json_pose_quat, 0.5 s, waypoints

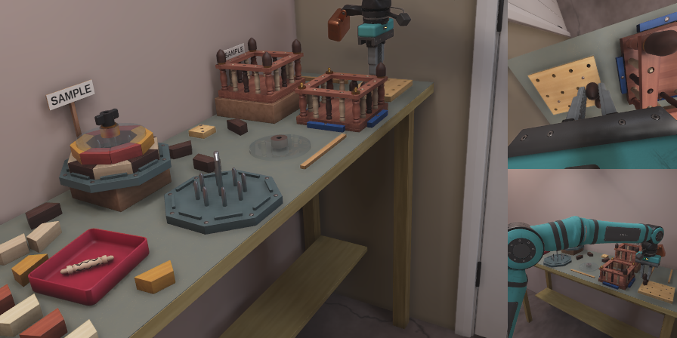R 805 -173 942, 1 0 -100, -24 97 0, 23. Camera -127 950 1324, 73 -55 -41, -63 -77 -9
{"arm": {"position": [0.805, -0.173, 0.942], "rotation": [0.003, -0.119, 0.993, 0.000], "gripper": 0.023}}

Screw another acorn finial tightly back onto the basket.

{"arm": {"position": [0.778, -0.123, 1.016], "rotation": [0.002, -0.573, 0.820, -0.001], "gripper": 0.000}}
